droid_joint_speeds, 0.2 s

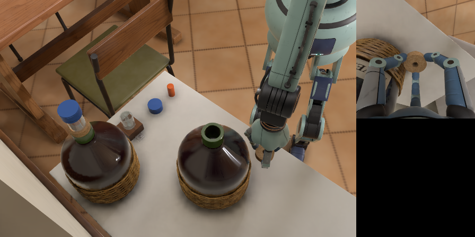R joints 6 39 105 1 27 -76, 461 -54 93, 0 -1 -100, 36 93 -1, 41, tips 0 -29 146, 25 14 146, -25 15 146. Torso joints 265. Base. Camera 939 -53 980, -49 -25 -84, -32 94 -9

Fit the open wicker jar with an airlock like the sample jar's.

[0.01, -0.52, 0.08, -0.01, 0.42, 0.17, 0.81, 0.000, 0.000, 0.000, 0.000, 0.000, 0.000, 0.000, 0.000, 0.000, 0.000, 0.000, 0.000, 0.00]
